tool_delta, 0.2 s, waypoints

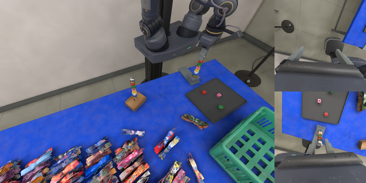R 296 419 511, -1 100 0, -72 0 -69, 31. L 746 284 782, 0 100 0, -86 0 -51, 110. Base. Camera 607, -6 80 59, 100 8 0

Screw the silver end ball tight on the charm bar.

R500501500500500501500 L500500500500500500500 B500500500
